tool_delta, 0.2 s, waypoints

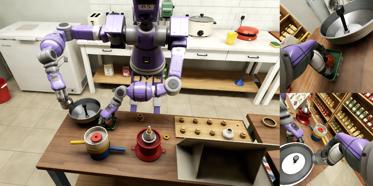R -404 594 726, 0 100 0, 49 0 -87, 31, tips 15 23 124, 21 69 125, 4 69 125, -13 64 122. L -199 805 737, -1 100 -1, 78 1 62, 54, tips 15 -11 125, 24 -80 125, 7 -81 125, -10 -41 62. Base. Camera 827, 0 62 79, 100 0 0

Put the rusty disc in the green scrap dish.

R501500499500500500486t501515496i499492498m500495499r500501500 L500500502500500499485t500497500i500501500m500502500r500500501 B500500500
